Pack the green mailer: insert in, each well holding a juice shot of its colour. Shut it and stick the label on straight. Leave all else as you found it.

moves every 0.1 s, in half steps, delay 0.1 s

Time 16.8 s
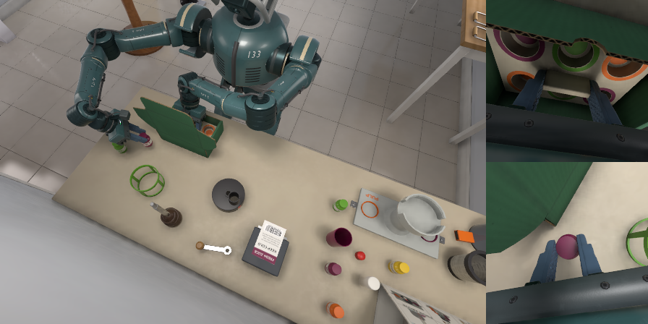C566 R408682358548587515531500405028e378638425 L447698373487594469592500460059e512627346

hold
L500500500500500500500
R497500504 L500496500
R483498517500502500500 L500476500
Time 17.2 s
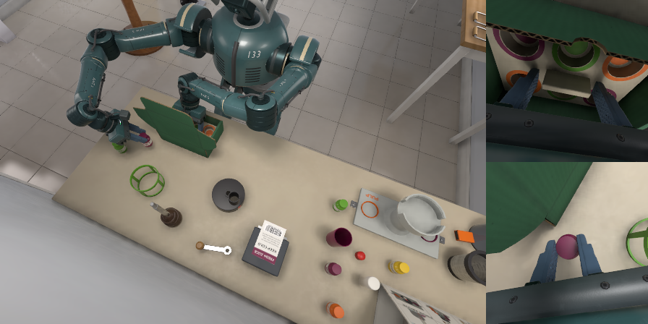C566 R408682358548587515531500405028e378638425 L447698372487594470592500460076e512627345

R465494536500504500500 L502450500
R444490559500506500500 L511424494
R429490572500508500500 L525416484
R422490579500508500500 L553434467500498500500e565460478
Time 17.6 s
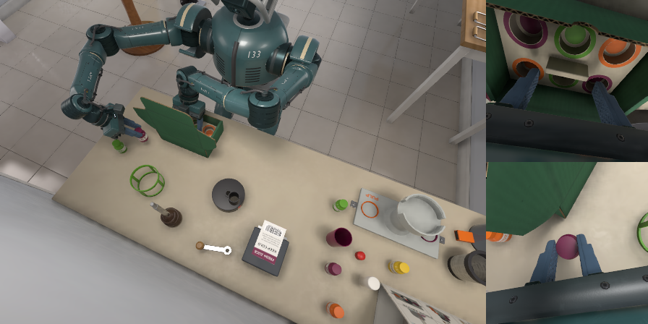C566 R399681367548587514528500404028e374638437 L449686372487594469592500460076e517620344

R426488582502508500500 L578464452
R435486585502510500500 L592480442500496500500
R451482588502514500500 L597484441
R500478577500518500500 L594484443498496498500
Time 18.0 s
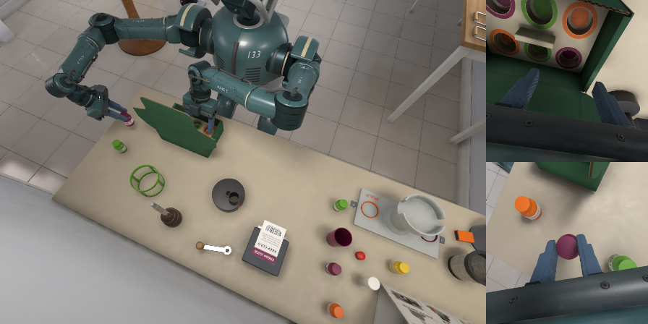C566 R384679385549587510520500402028e372640455 L466678362487594469592501462076e538617337

R553474555500518500500 L595484441498496498500e613498485
R591478525500516500500 L593486438500496500500e620502492
R606482498500512500500 L592488436500496500500e620510500
R613486485500510500500 L588490431500496498500e617518508
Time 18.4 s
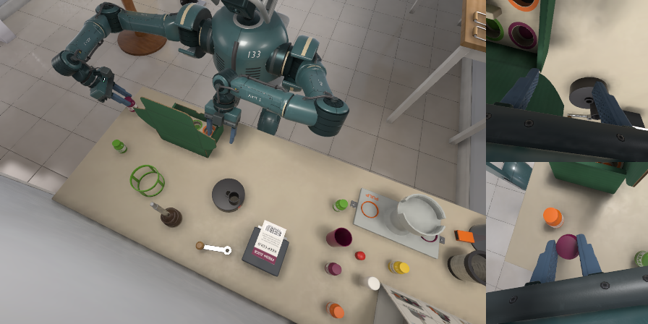C566 R395674395549587504508500400028e373640466 L486675350487594469593501464076e564618335

R612486478500508498500 L587492429500496498500e613524515
R612486476500508498500 L585494429498494500500e606526522
R612488476500508498500 L583496426e598528529
R610494478498508498500 L580498422498496500500e587530533
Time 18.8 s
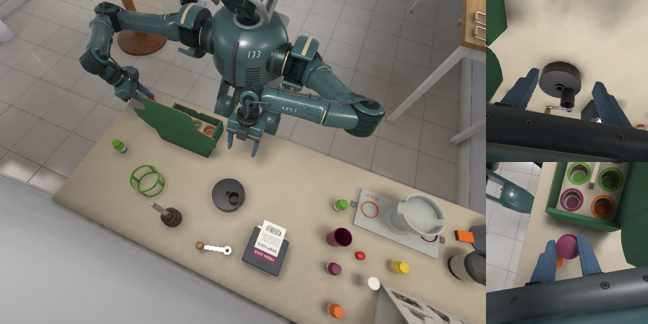C566 R419671391549587501502500400028e373638460 L504674335489594468594500467076e587624340

R601504481498508498500e498482455 L577500417500496500500e577530535
R574528486498506500500 L575502416500496498500e565528533
R542550492 L573502416500496498500e553524530
R519556495500502498500 L571504416498496500500
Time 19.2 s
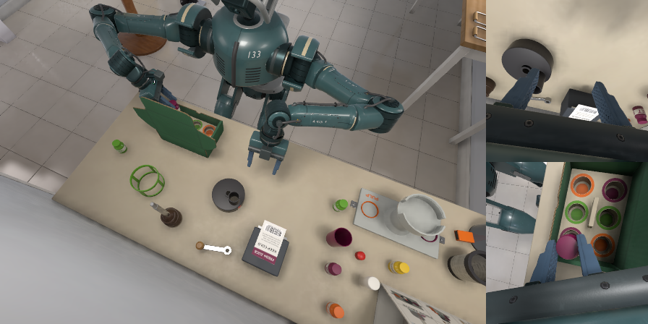C566 R437675388549587498497500400028e372637453 L521674318490594469595500469076e601630348

R507544497 L569506413498496500500
R500524500 L569506413498496500500
L568506411498496500500
R500502500 L568506411500496500500
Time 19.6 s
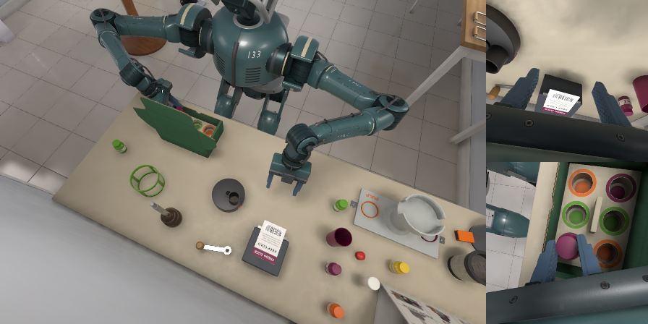C566 R438683388550587498496500400028e372639453 L536675300490594468596500472076e607634352

L568506411500496500500
L567506413498496500500e500500500
L567506413498496500500e493494495
L567506413498496500500
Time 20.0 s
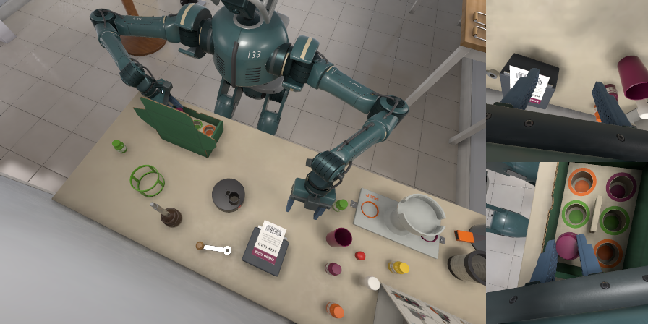C566 R438683388550587498496500400028e372639453 L551676281491594468597500474076e607634352

L567506413498496500500
R500498500 L567506413498496500500
L565506413498496500500
L561506416500496500500
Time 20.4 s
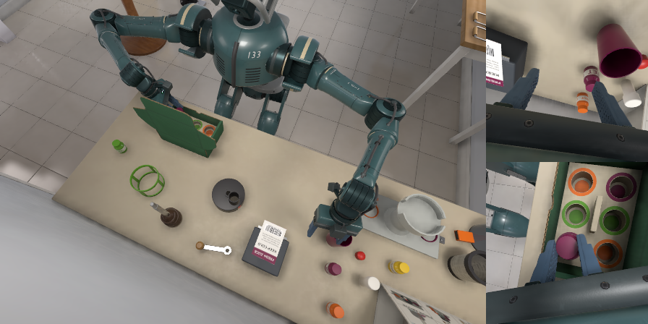C566 R438683388550587498496500400028e372639453 L566678263492594467597500477076e602635347

L555506425
L541504443498498500500
L528504460498498500500
L510500479
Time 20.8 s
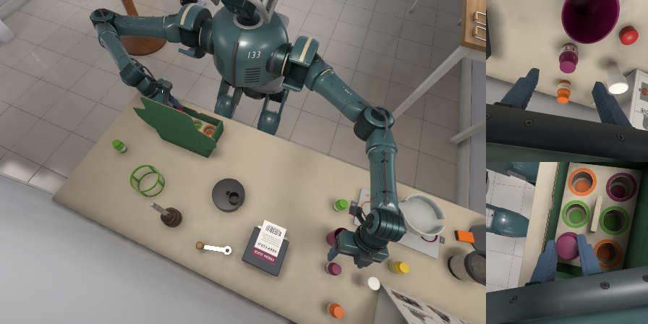C566 R438683388550587498496500400028e372639453 L577679249493594467598500479076e592636341

hold
hold
hold
R502508502 L494518497500500500468
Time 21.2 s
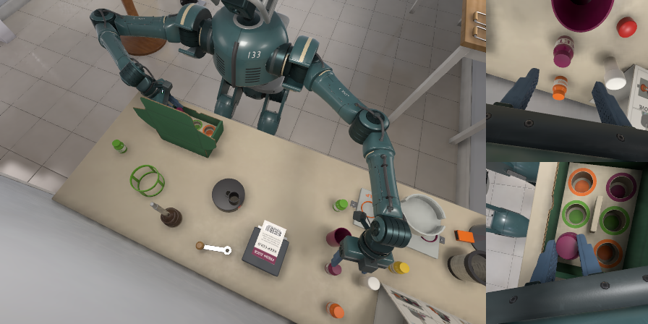C566 R438683388550587498496500400028e372639453 L578679248493594467598500479076e591636340

R503518505 L489538494
R501524504 L485548491
R500524502 L487546492e489510494
R500524502 L491540494
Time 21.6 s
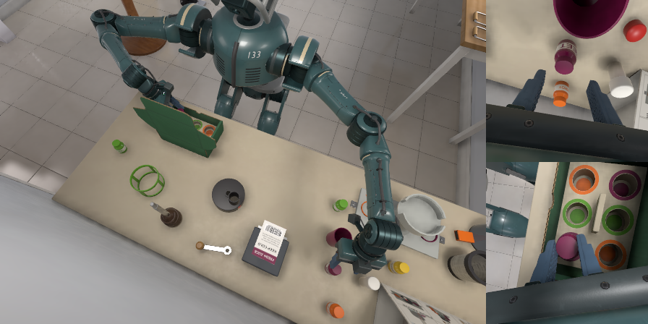C566 R439687388550587498496500400028e372640454 L576687246493594467598500479050e589639339

R500524500 L495532495
R500516500 L497528495
R500506500 L499524496
L500514498
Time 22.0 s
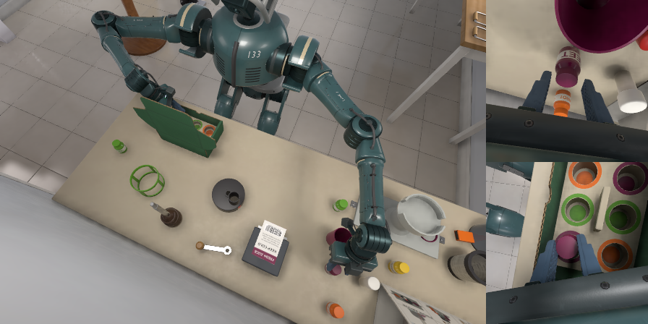C566 R439691388550587498496500400028e372641454 L575694245493594467598500479044e588641338

hold
hold
R500500500500500500510 L500500500500498500480
hold
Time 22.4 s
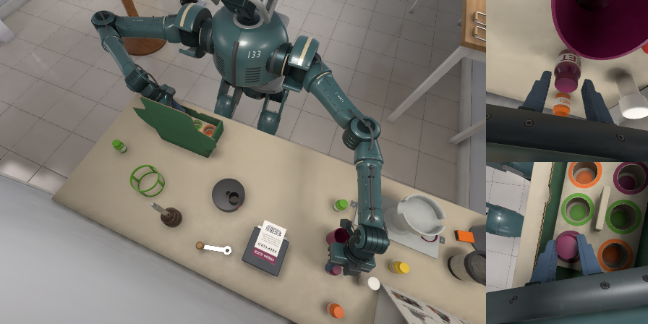C566 R439691388550587498496500400028e372641454 L575695245493594467598500480041e588641338

hold
hold
hold
hold
R500496500 L500496500
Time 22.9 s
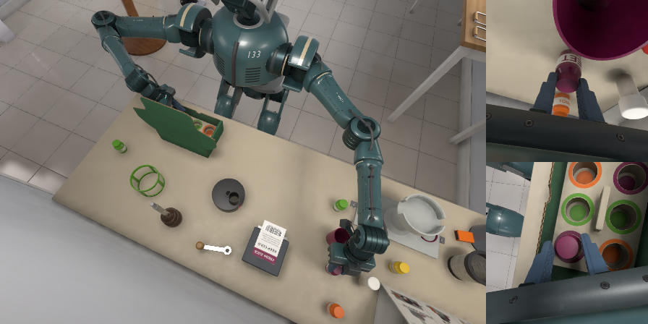C566 R439691388550587498496500400038e372641454 L575695245493594467598500480028e588641338

R500478500 L498476502
R496456501 L493454507
R476440510 L476440530
R452438519500502500500 L459440555
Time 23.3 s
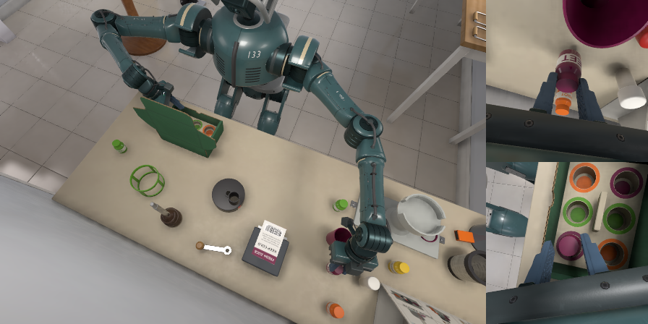C566 R437683389550587498496500400038e372639456 L572687247493594467598500480028e591638339

R429452531500504500500 L445450575
R414470537500506500500 L438464582500502500500
R402482532502506500500 L433470585e538486527
R400486522502506500500 L433472583e527484521
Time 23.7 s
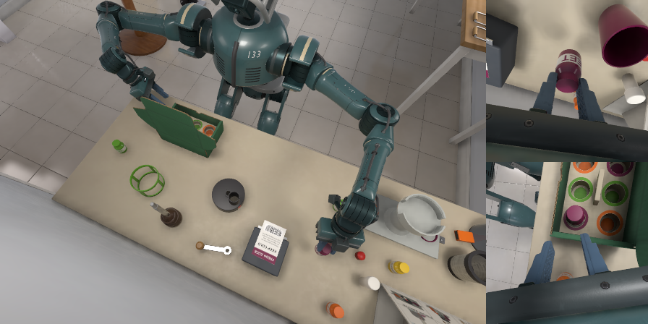C566 R419675396550586496493500400038e374641470 L560678264493594466598500479028e601635347

R401492498 L435474583
R404498472500506502500 L435474585
R410506448502506502500 L433472585
R417510433502508502500 L433472583
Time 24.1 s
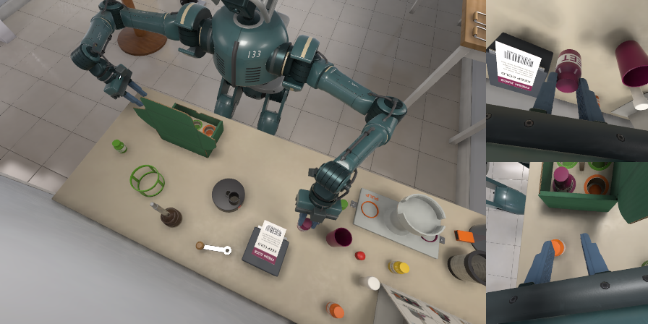C566 R399674391550586494488500401038e374641468 L546672281493594466598500479028e604633349

R427514421500508500500e491486429 L433472583
R435516414500506500500 L435474585
R439516411500506502500 L435474585502500500500e481474492
R444520410500506502500 L433474583
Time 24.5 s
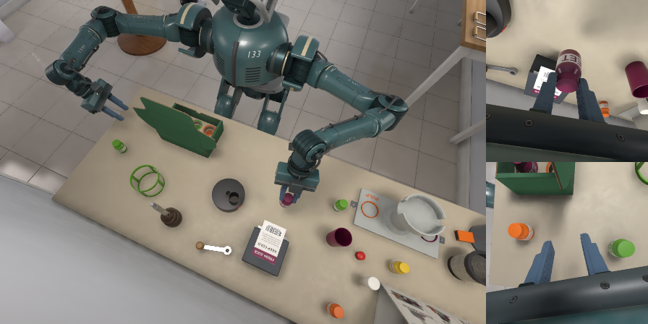C566 R385676374550586492484500401038e372638451 L532667299493594466598500479028e602629349

R447518415500506502500 L433472583
R454516422 L433472585
R467514439500504502500 L435472583
R477510459e513494452 L435472583e448460482
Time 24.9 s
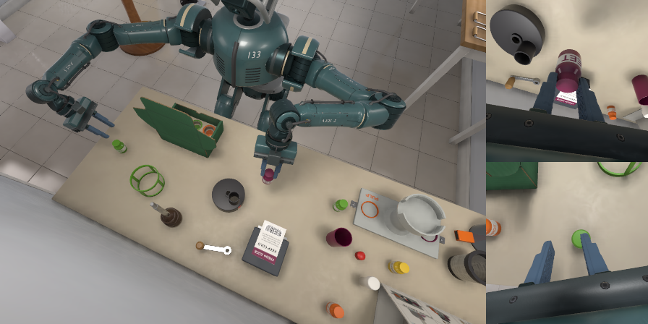C566 R376679358550586490480500402038e375639434 L517661316493594466598500480028e594623345

R488506477500502502500 L433472585502500500500e442454485
L433472585e435452488
L435474583
L435472583
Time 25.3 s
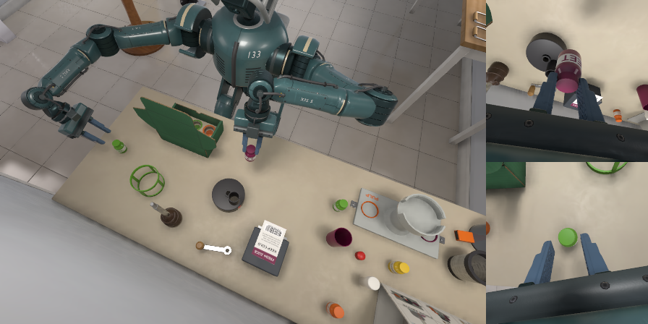C566 R374679355549586490480500402038e376638430 L503655334493594466598500480028e581613342

L435472583
L433472583
L431476583e412452514
L429482582e408454521
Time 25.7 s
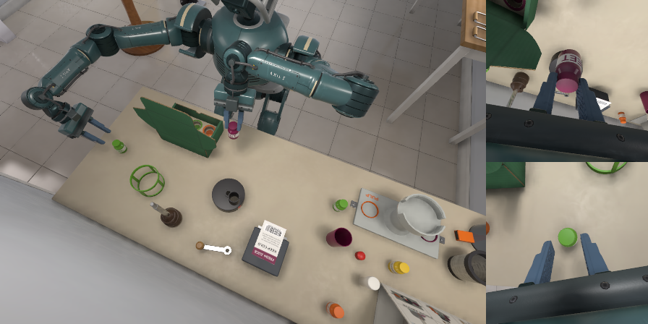C566 R374679355549586490480500402038e376638430 L489649351493594466598500480028e562603343

L424490577e404462525
L422502569e404474525
L419526550e406492521
L420552526e417512511
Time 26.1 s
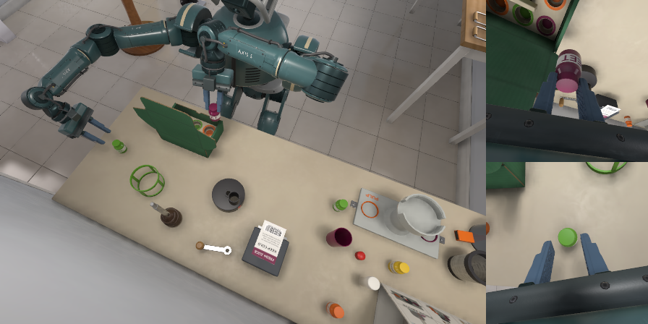C566 R374679355549586489480500402038e376638430 L472650365493594466598500480028e541597348

L434574492e438530496
L449584470e458542484
L462588464e469546480
L471586468e475544483
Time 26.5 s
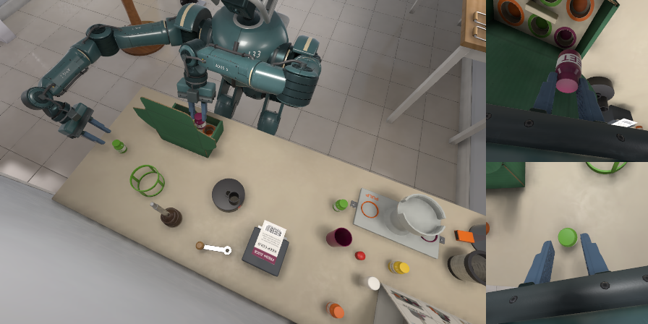C566 R374679355549586490480500402038e376638430 L460666362493594467598500480028e530605346

L482580478e480538486
L490572488e486534487
L497558495e489524492
L500542498
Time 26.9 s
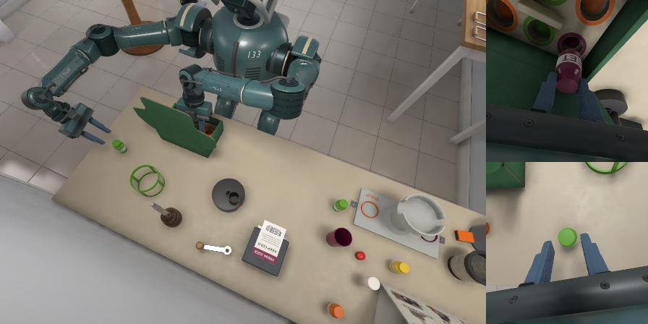C566 R374679355549586490480500402038e376638430 L458682359493594466598500480028e526612343

L500522500
hold
hold
L502500500
R502502500500500500506
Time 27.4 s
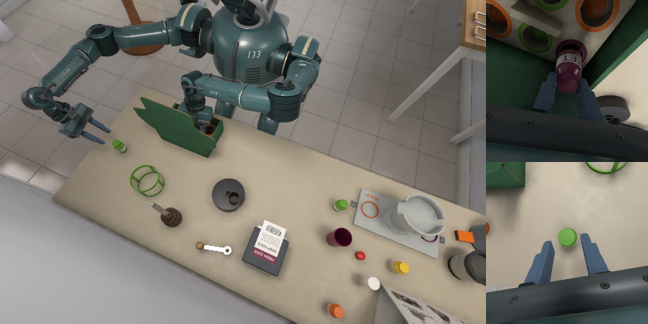C566 R374679355549586490480500402038e376638430 L458685359493594466598500480028e526613343

R508516500 L502506500
R512530500 L502514498
R514536501 L502518498
R512534500 L500518500
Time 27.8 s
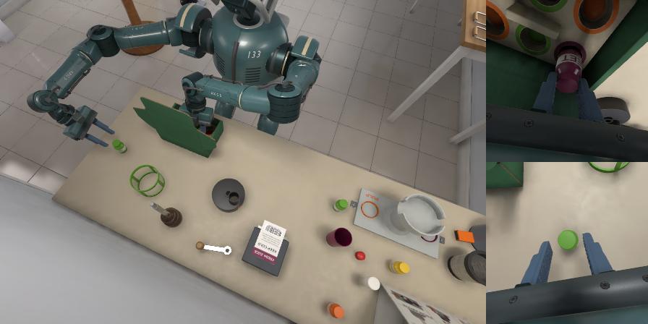C566 R376684355549586490479500402044e375640432 L458687358493594466598500479028e526614343

R510532500 L500518500
R508526500 L500520500
R508524500 L500520500
R506520499 L500518500
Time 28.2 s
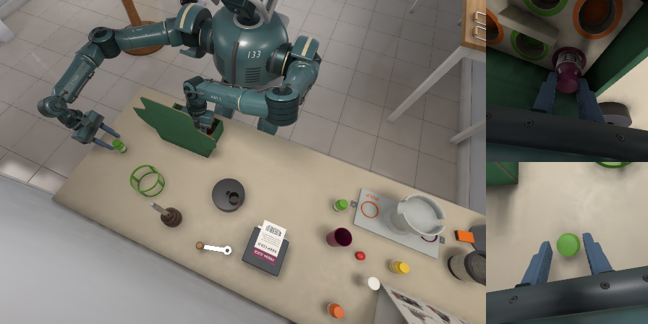C566 R378690355549586490479500402044e375642432 L458691358493594466598500480028e525617342

R502512498 L500512500
hold
hold
hold
R502500500500500500480 L500500500502500500510
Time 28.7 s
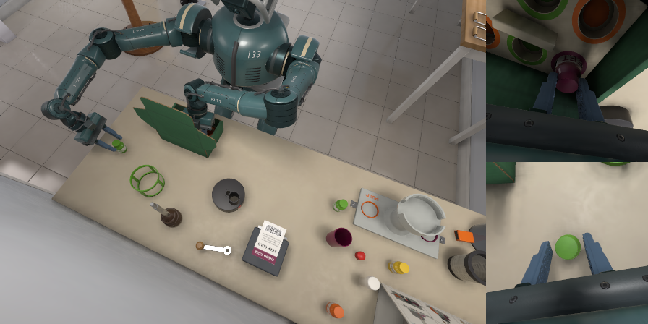C566 R378692355549586490479500402044e375643432 L458693358493594466598500480028e524617342

hold
R500500500 L500500500500500500500
hold
hold
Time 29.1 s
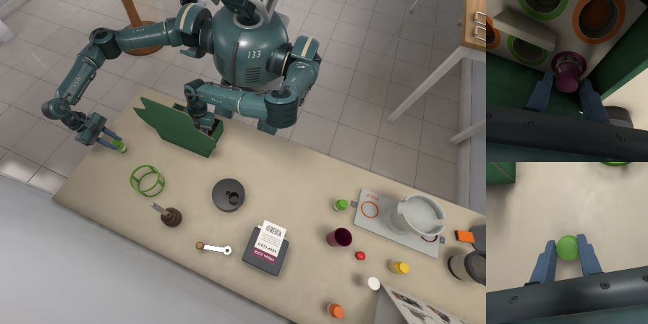C566 R379692355549586489479500402028e375643432 L458693359493594467598500479038e524618342

hold
R500488502 L500486500
R502464502 L500462500
R507438516 L517442497
R517422538 L546436492498498500500
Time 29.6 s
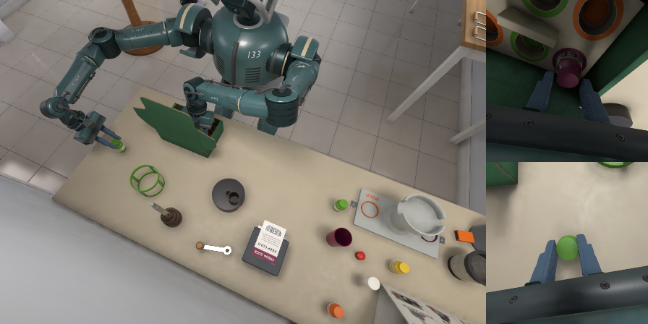C566 R379687356549586490479500402028e375640434 L458688359493594467598500479038e527614342

R527420562 L576444488498496500500e577460492
R533426575e491478580 L597462484498496500500e594468489
R538434580e495482580 L605474481496494499500
R541436583 L610478478496494499500
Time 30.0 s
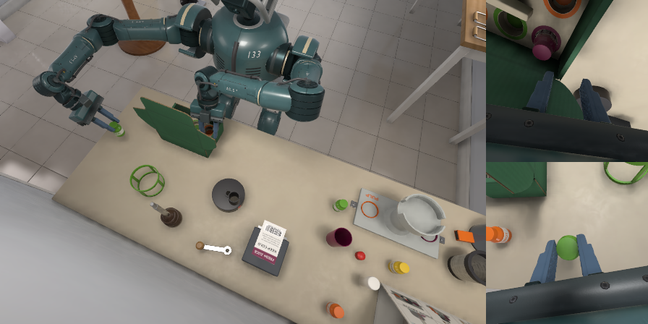C566 R385671369549587489479499402028e373636450 L475677356493594465598500482038e546608340

R546438580 L607480473496494499500
R555440576 L605482463496494499500
R569444568 L599486448496494499500
R581450558 L592488432496494499500e623524517
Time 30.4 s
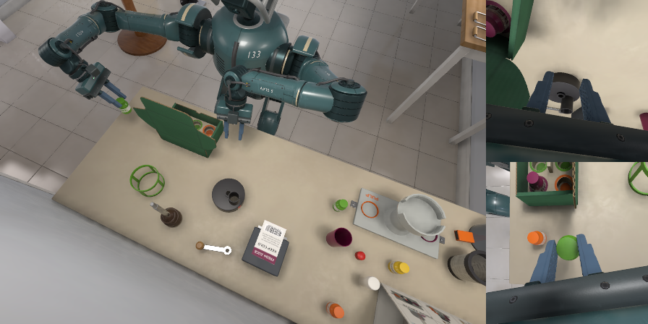C566 R395659386549587489479500402028e373636464 L498673350495592462599500486038e572610341

R587458545500500498500 L578492421496494499500e610528523
R589466533 L568496411496494499500
R579476521 L557500401496494499500
R559484511 L548504397496494499500
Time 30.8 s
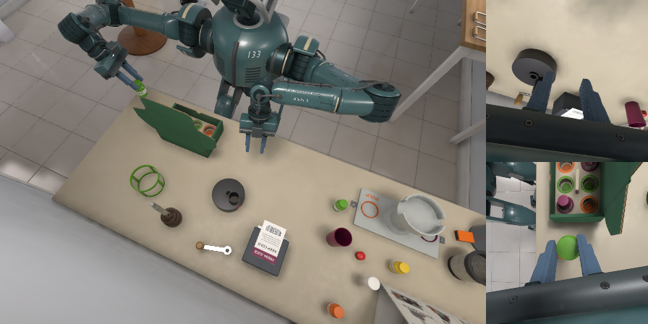C566 R413651396549587489479500402028e374636468 L514672333496592460599500490038e592618346

R536492505 L539506393494494499500
R516496501 L531508390494494499500
L527508389496494499500e508516500
L525508391496494501500e500508498
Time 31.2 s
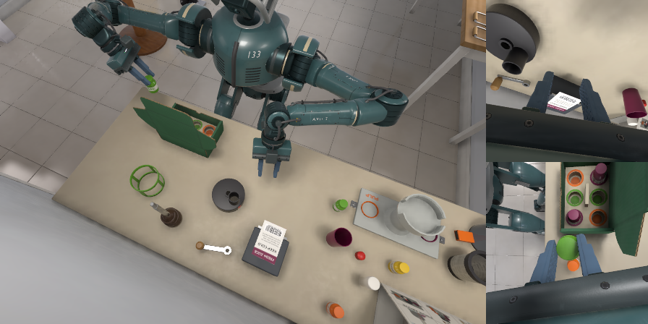C566 R419649397549586490480500402028e374635467 L523673310498590457600499494038e598623347

L525508389496494501500
L525508389496494501500
L523508388496496499500
L523508388494496501500
